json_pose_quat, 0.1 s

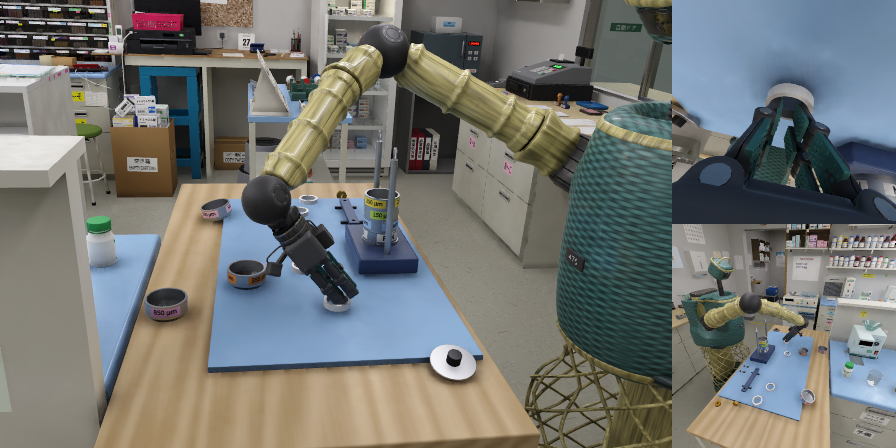R 651 -30 49, -61 2 -79, -3 -100 0, 16. Base. Camera 847 945 581, -17 -91 -37, -99 17 4
{"arm": {"position": [0.651, -0.030, 0.049], "rotation": [0.005, -0.946, 0.016, 0.323], "gripper": 0.016}, "base": [0.000, 0.000, 0.000]}

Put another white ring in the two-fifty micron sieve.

{"arm": {"position": [0.648, -0.044, 0.077]}}
